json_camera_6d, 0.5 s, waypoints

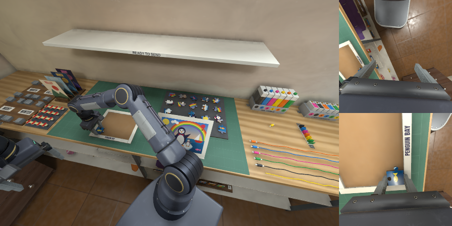R -441 103 777, 0 66 75, -19 74 -65, 44. L -424 189 412, 0 66 75, -60 60 -53, 110. Base. Head -53 49. Camera 675, 0 -66 -75
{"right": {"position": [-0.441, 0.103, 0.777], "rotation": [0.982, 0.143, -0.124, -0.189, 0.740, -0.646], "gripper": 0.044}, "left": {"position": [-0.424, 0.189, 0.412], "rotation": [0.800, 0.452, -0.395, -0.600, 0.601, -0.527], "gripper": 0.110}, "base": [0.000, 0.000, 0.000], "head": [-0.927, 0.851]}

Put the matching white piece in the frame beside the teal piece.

{"right": {"position": [-0.440, 0.099, 0.773], "rotation": [0.982, 0.143, -0.124, -0.189, 0.740, -0.646], "gripper": 0.056}, "left": {"position": [-0.425, 0.189, 0.412], "rotation": [0.800, 0.453, -0.395, -0.600, 0.601, -0.527], "gripper": 0.110}, "base": [0.000, 0.000, 0.001], "head": [-0.927, 0.851]}
